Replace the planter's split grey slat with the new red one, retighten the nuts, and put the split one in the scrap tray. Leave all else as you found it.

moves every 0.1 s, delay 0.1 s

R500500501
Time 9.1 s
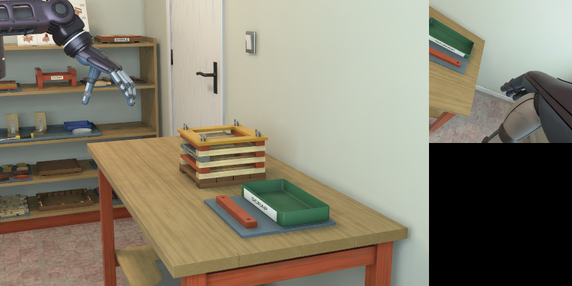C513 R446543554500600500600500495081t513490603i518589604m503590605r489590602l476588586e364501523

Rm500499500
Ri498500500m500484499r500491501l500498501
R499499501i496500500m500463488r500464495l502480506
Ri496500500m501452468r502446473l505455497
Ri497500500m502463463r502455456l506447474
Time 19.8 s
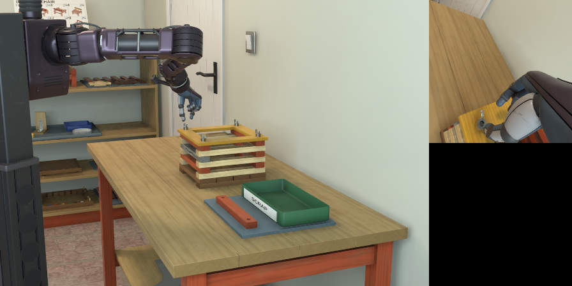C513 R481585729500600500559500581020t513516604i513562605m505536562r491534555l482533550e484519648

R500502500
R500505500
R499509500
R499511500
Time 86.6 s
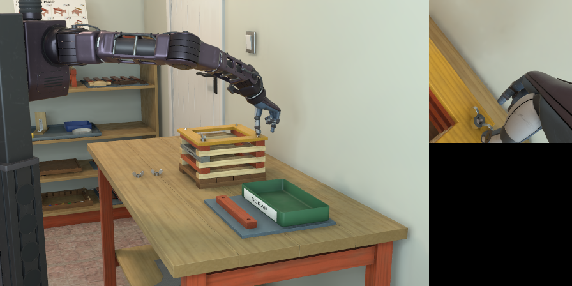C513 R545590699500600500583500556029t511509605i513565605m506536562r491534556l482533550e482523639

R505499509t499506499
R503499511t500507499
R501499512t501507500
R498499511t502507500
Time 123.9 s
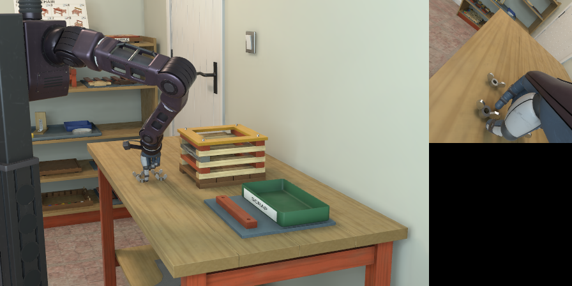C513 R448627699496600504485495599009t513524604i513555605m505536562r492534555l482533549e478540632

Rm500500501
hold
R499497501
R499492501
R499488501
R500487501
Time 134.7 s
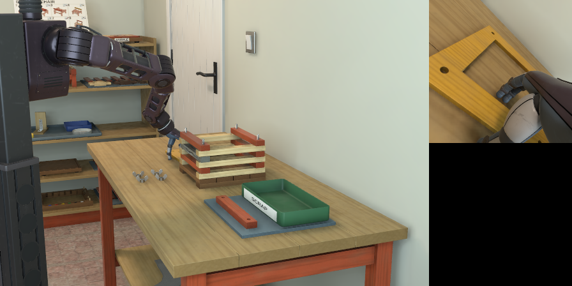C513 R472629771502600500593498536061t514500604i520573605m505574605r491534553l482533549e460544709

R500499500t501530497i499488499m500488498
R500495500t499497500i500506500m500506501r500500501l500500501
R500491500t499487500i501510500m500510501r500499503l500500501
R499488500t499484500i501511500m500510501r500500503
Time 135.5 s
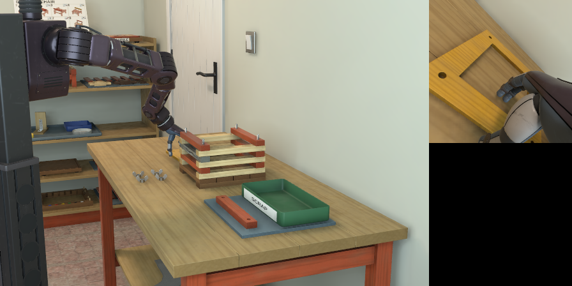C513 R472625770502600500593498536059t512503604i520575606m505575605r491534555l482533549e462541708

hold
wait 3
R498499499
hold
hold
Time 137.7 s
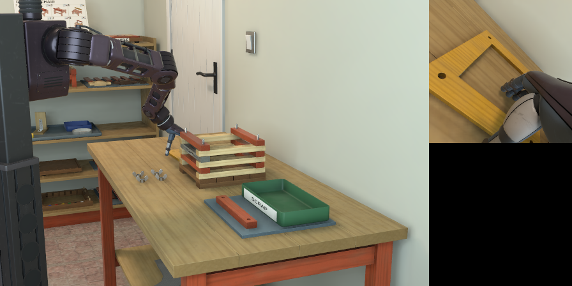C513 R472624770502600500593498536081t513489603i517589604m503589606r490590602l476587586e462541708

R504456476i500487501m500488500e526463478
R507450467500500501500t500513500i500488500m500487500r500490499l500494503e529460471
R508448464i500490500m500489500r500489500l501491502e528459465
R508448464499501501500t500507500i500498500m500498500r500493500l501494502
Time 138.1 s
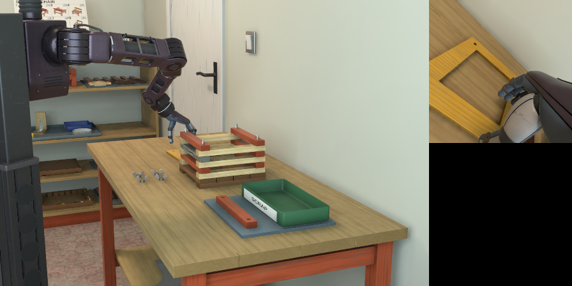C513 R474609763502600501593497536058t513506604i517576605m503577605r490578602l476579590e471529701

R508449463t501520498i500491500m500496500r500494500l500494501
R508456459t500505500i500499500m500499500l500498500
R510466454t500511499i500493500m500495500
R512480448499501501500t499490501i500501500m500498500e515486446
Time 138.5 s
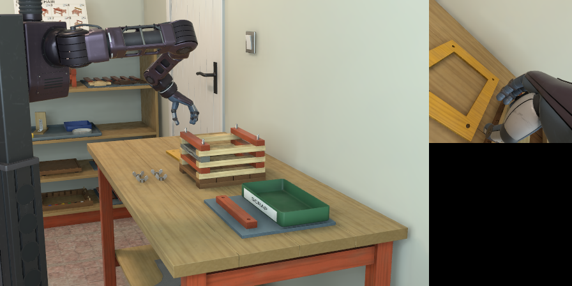C513 R477591749502600501594498535037t513520604i517568606m503571605r490570602l477571592e479515685

R513491443e513494440
R514498440e509500436
R514500439500501501500e504505431
R513502441
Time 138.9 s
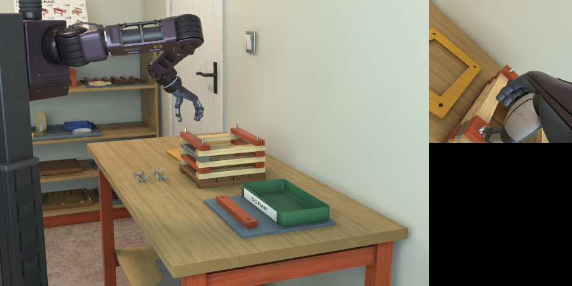C513 R482586727501600500594499534044t512511605i517568606m503569605r490569602l477571592e484512663

R511504446
R508510462499501500500e494518452
R504516481
R501515495
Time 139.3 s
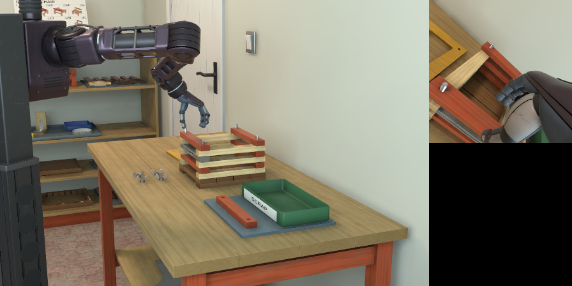C513 R486587707500600501594500533046t512510605i517569606m503569605r490569602l477571592e482517639

hold
hold
hold
R499503500
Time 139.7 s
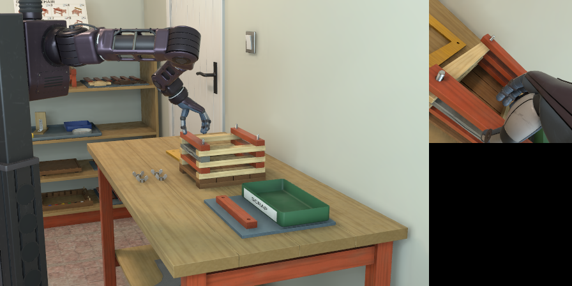C513 R487591706500600500595500533046t512510605i517569606m503569605r490569602l477571592e482519638

R499507501
R499511501
R499513501t500506500i500494500m500494500r500494500l500494500
R499513500t500512500i500488500m500488500r500488500l500488500
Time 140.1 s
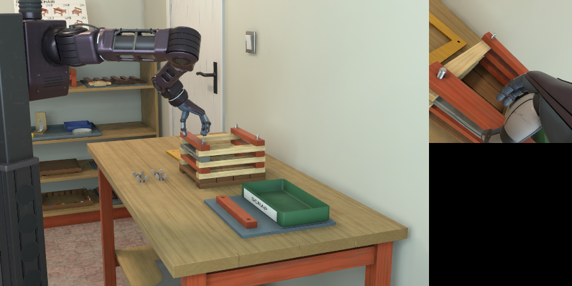C513 R487593706500600500595500533046t512510605i517569606m503569605r490569602l477571592e482520639

R499510501t500503500i500496500m500497500r500494500l500494500
R499506500t501512498i500494499m500497500r500494500l500495500
Rt503526492i500487496m500494498r500497500l500497500
Rt505539482i500479493m500488496
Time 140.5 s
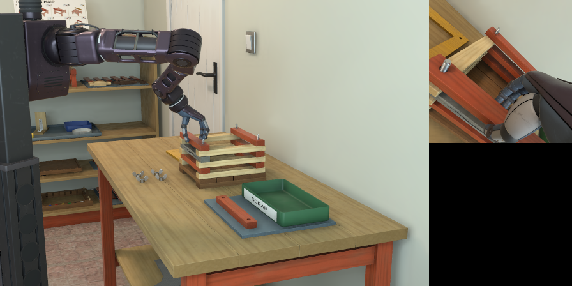C513 R487598706500600500595500532031t512518605i517561605m503562605r490561602l477562592e482521641

Rt504537481i499478492m500488496r500493498l500496500
Rt504536482i499477492r500492498l500497500
Rt504534483i499478492l500497500
Rt504530486i500480494m501490497r500493498
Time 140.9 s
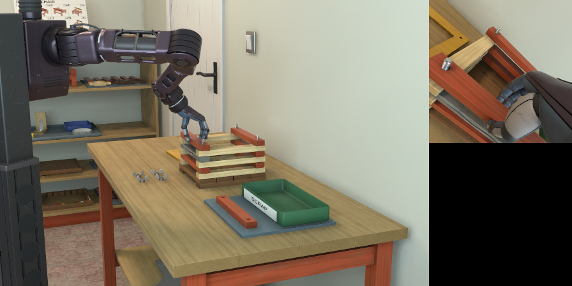C513 R487598706500600500594500533024t513523604i517559605m503560605r489560602l477558592e482521641

Rt503527489i500484496m501492498r501494498
R500499501t502523492i500486497r501495499
R499494501t501520493i500488497m500494498
R499488501t501517495i500490498m500495499r500496499
R499478500t501514496i500492498m500496499r500497499
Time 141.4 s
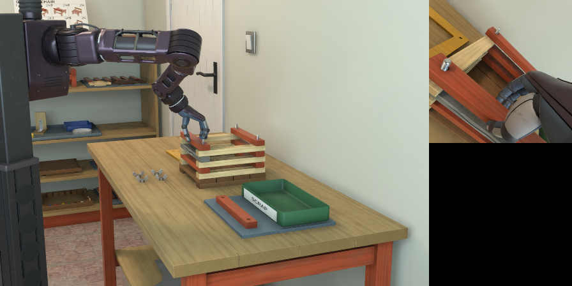C513 R487597706500600500595500533025t513522604i518559605m503560605r490560602l477556592e482521640

R499472500t500513496m500497499
R499472500t500512497i499493498
R499478501t500513497
R499487501t501518495i499490498m500496499
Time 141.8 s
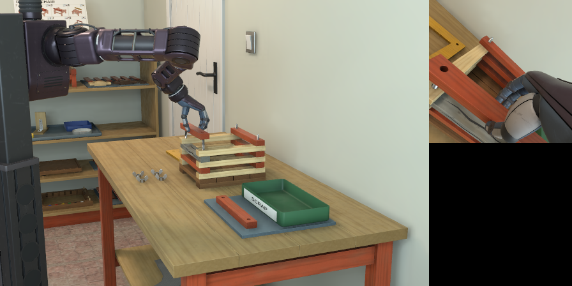C513 R487588705500600500595500533025t513521604i518559605m503560605r490559602l477556592e481519637

Rt502523492i500488497m501494499
Rt502524492i500487497
Ri500486496m501493498l500499500
Rt501522493m500493498
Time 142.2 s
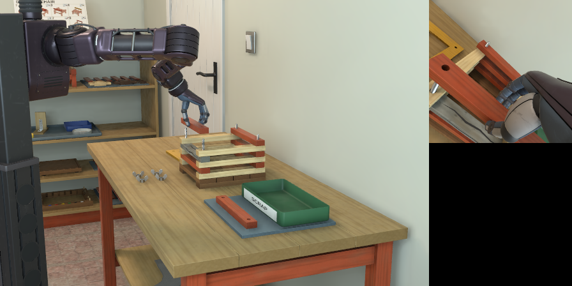C513 R487585706500600500595500533025t513522604i517559605m504559605r490559602l477556592e481518636

Rt500521493i500487496
Rt500519494i500488497m500494498
R500500501t500517495i500489498m500495499
Ri499490498
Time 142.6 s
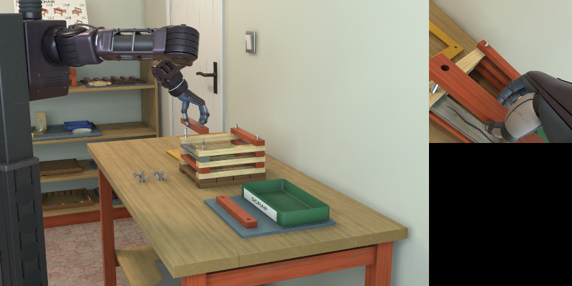C513 R487585706500600500595500532025t513522604i518559605m503559605r490559602l477555592e481518636

Rt500516496r500498500
Rt499514496i499491498
Rt499513497m500496499
Rt499512497i500492498
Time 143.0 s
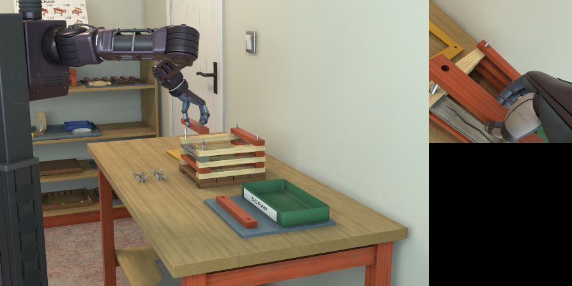C513 R487585706500600500595500532025t513521604i517559606m503559605r490559602l477555592e481518636

R498499504t499511497i500493498m500497499
R496499512
R493500526t500511497
R489500543500499500500t501515496i500492498m501496499
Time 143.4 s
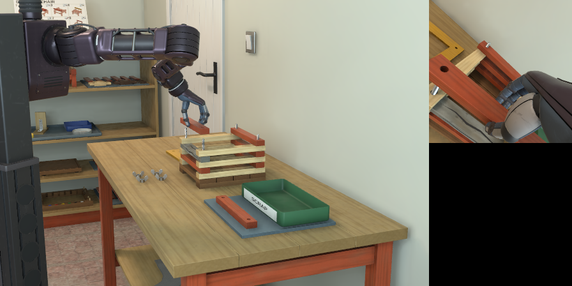C513 R487585707500600500595500532026t512521604i517559605m503559605r490559602l477555592e482518638

R486499555501499500500t501519495i500490498m501495499r500497499e505492562
R484499561501499501500t501520494m501495498e501492565
R484499562t501520494i500489497e495488567
R484499562501499501500t501519494i500489497e489488566
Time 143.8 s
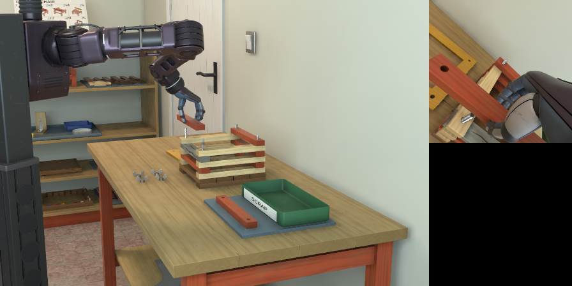C513 R483585726499600500594501533025t512521604i517559605m504559605r490559602l477555592e484515659

R484499561501499500500t501518495e485491561
R484498562501499500500e481500559
R485504558501499500500e480507552
R486513550t501518495i500491498m500495499e480512544
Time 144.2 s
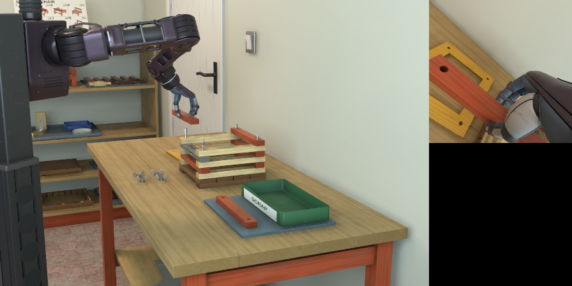C513 R477585750498600501594501534025t512521604i517558605m504559605r489559602l477555592e479512684

R489529538501499500500t501517495r500498500
R493544525
R496557515t500516496m500496499
R497562511
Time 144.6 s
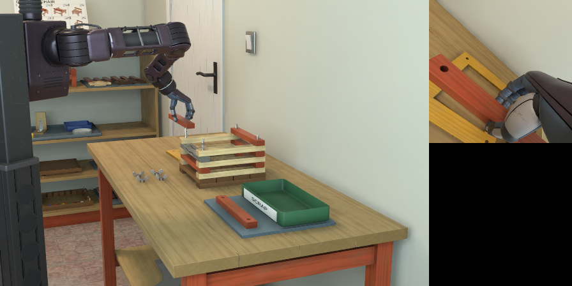C513 R473595766498600501594502535025t513521604i518559605m504559605r489559602l477555592e472520700

R497561508t500515496i500492498
R497554505
R498542502t500514496
R499527500
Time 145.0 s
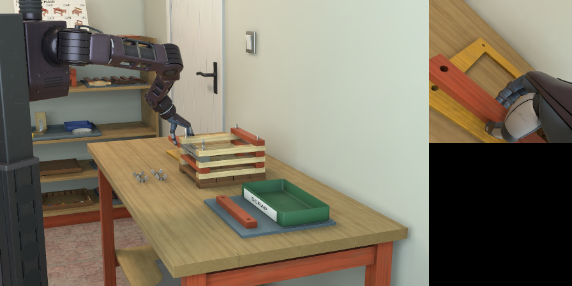C513 R473618770498600501594502535025t512521604i518559605m504559605r489559602l477555592e466537706

R500514499t500507498i500496499m500498499r500499500
Rt500501500i500501500m500500501r500501500
Rt500498500i500502500m500502500r500502500l500502500
Rt500496500i500504500m500505500r500505500l500505500
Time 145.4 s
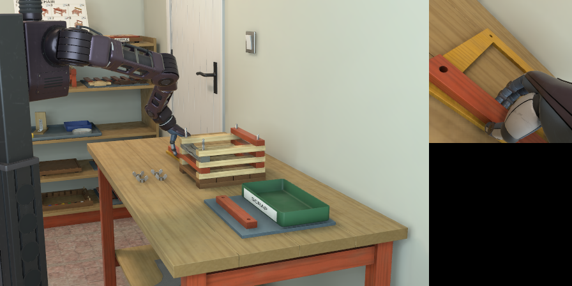C513 R472625771498600502594501535027t512520604i518559605m504559605r489559602l477555592e463542706

Rt500489500i500510500m500511499r500510500l499515500
Rm500508500r500508500l500514500
Rt500493500i500506500m500505500
Rt500498500
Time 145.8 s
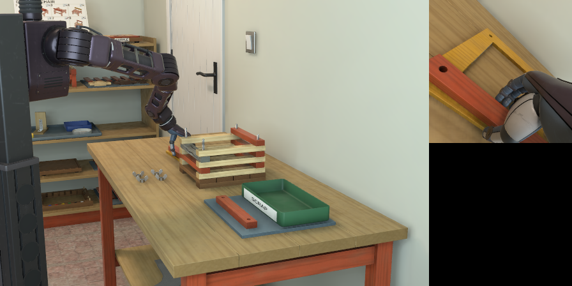C513 R473625770498600502594501535044t512512605i518567605m504568605r489568603l476567592e463542706

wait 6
R498498499
hold
hold
hold
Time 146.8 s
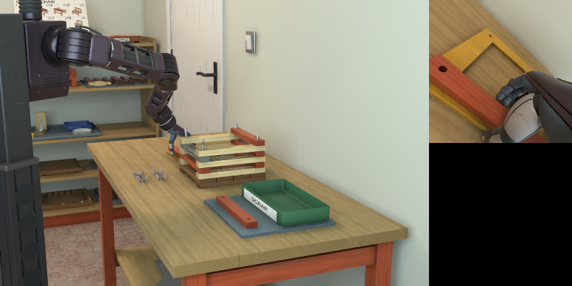C513 R473625770498600502594501535047t512509605i518569605m504569605r489569602l477571592e463542706

R499492500
R500482499e506486498
R505470495e513476492
R511462489e519470485
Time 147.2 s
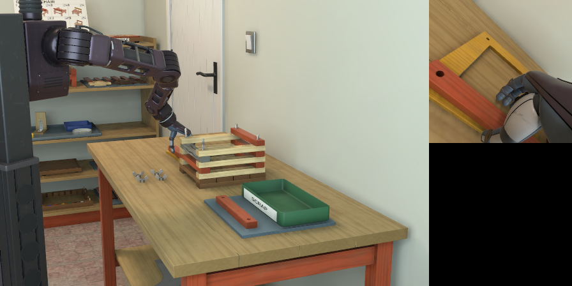C513 R473621770498600502594501535047t512509605i518569605m504569605r489569602l477571592e465540706

R520456482e524468477
R527453476e526465469
R531452473
R532454472499501500500
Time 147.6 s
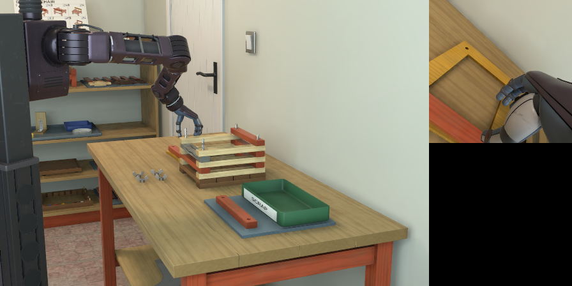C513 R481604763498600502594501535047t512509605i518569605m504569605r489569602l477571592e473528698

R532456472
R533460471
R538471468e513482459
R542484464499501499500e510488462
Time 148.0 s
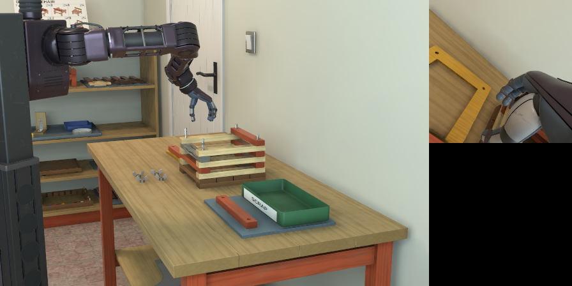C513 R494588752498600502594501534047t512509605i518569605m504569605r489569602l477571592e480518682

R545493461
R546497461
R547499460500501499500
R547500460
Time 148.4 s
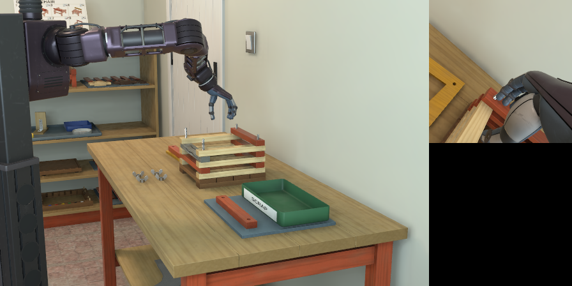C513 R512586737499600501594501534047t512510605i518569605m504569605r489569602l477571592e483515667

R546501461499501499500
R541503464
R527510476
R512516489
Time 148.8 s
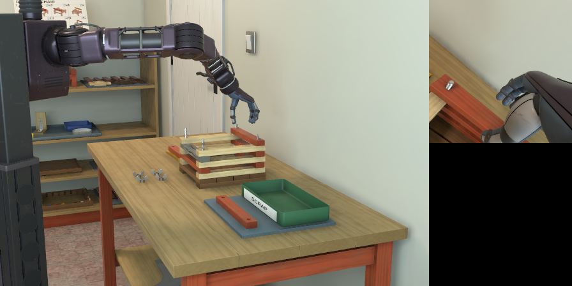C513 R529587722499600500594501533047t512510605i518569605m504569605r489569602l477571592e484517656

R502513498500500499500
R499506501
hold
hold
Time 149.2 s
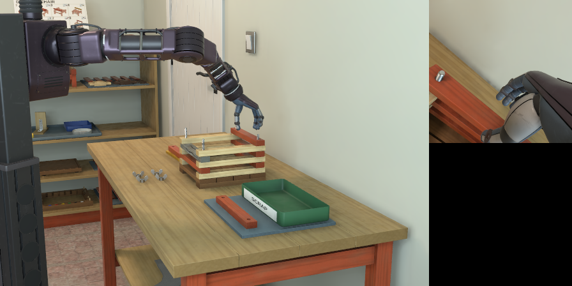C513 R530591721500600500594500533047t512510605i518569605m504569605r489569602l477571592e484520655

hold
R499503500
R499507500
R499511500
R498512500t500506500i500494500m500494500r500494500l500495500
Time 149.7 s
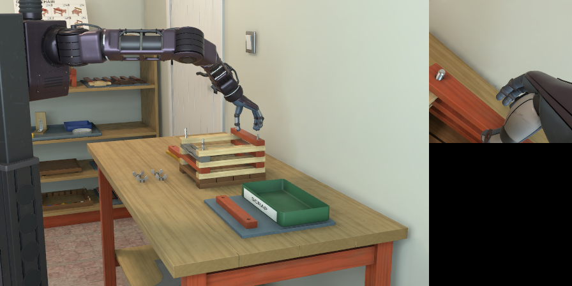C513 R531593721500600500594500533047t512510605i518569605m504569605r489569602l477571592e484520656

R498512500t500512500i500488500m500488500r500488500l500489500
R498510500t500509500i500491500m500491500r500491500l500492500
R499506500t501511498i499495499m500497499r500494500l500495500
Rt500503500i500497500m500497500r500497500l500497500
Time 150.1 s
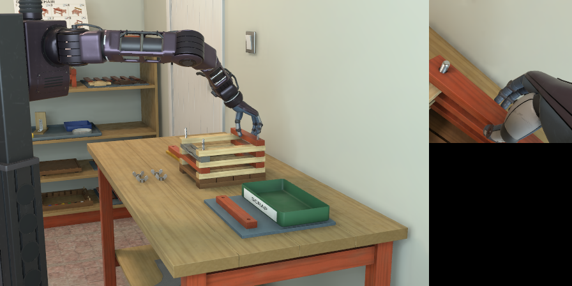C513 R530597721500600500594500533029t512518605i518560606m504560606r489560603l476562592e484523657

Rt501512498i500493499m500496499r500494500l500494500
Rt502526491i500484496m500491498r500495498
Rt505538482i499478492m500489496r501493498
Rt503531487i499483494m500492497
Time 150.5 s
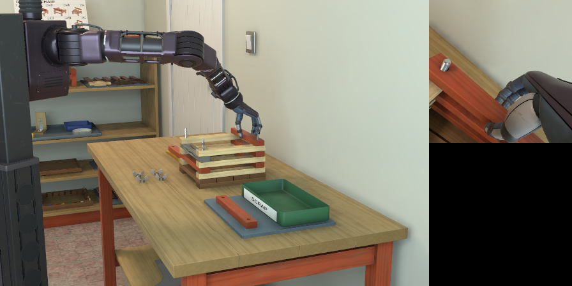C513 R531598721500600500594500533025t513520605i518558605m504558605r489558603l476557592e484523657

Rt502526490i499486495m500493497r501495499
R499496500t502520493i499488497m500494498r500496499
R499491500t501515496i499491498m500496499r500497499
R499483500t501512497i500493498m500497499
R499474500t501510498i500494499
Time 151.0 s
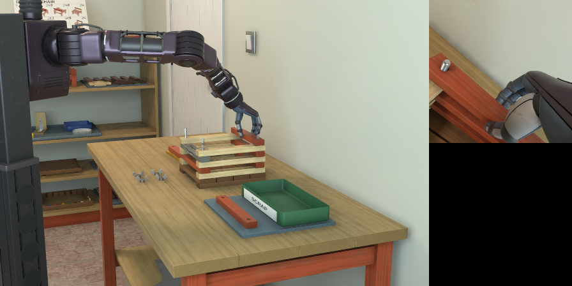C513 R531597721500600500594500533025t513521604i517558605m503558605r489558602l476556592e484523657

R498470500t500508498i500496499m500498499r500498499
R498473499
R499482499t501512497i500494498m500497499
R499491500t501518495i500491498m500496499
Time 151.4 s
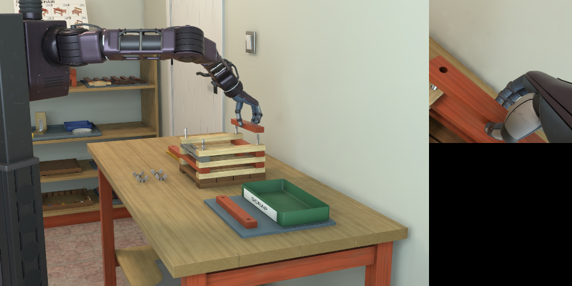C513 R530587721500600500594500533026t513519604i518558605m503558605r489558602l476556592e484519654

Rt501522493i500488497m500495499l501498500
Rt501525491i499487496m500494498r500497500
Rt501524492
R498498501i499485496m501492498l500498500
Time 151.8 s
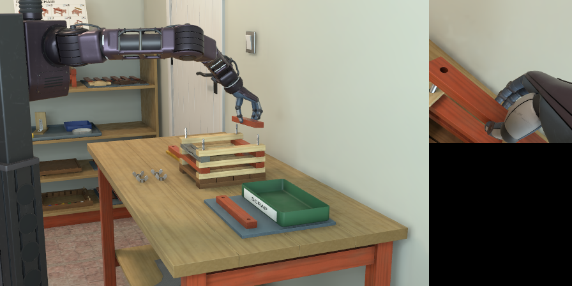C513 R531585721500600500594500533025t513521604i518558605m503558605r489558602l477555592e484518653

R494494505t501522493i500486496r501496499
R488490513501500500500t500520494i500487497m501493498
R477492526t500518495i500489497m500494498e500494517
R467497538502499500500t499515496i500491498m500495498r500498499e499494525
